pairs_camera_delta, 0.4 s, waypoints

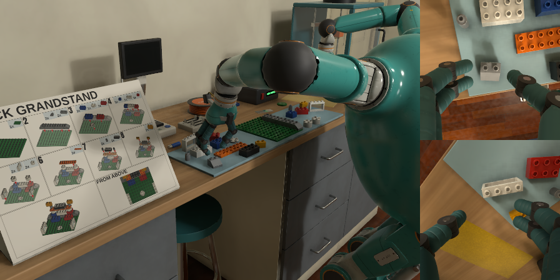R 457 -214 1597, 0 93 37, -100 3 -8, 57, tips 0 -38 146, 12 37 146, -12 36 147. L 13 16 1104, -17 78 60, 84 -21 51, 41, tips 0 30 146, 12 -28 146, -12 -28 147. Base. Camera 494, 0 -93 -37

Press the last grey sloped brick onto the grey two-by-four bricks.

R: rotation rx=+0.0 ry=+0.2 rz=-0.5 grip=-1 thumb thumb_x=+0 thumb_y=+0 thumb_z=+0 index index_x=+0 index_y=+0 index_z=+0 middle middle_x=+0 middle_y=+0 middle_z=+0 | L: position x=+2 y=+27 z=+12 grip=-6 thumb thumb_x=+0 thumb_y=-5 thumb_z=+0 index index_x=+0 index_y=+4 index_z=+0 middle middle_x=+0 middle_y=+5 middle_z=+0 | base forward=-1 left=+0 turn_left=+0.0
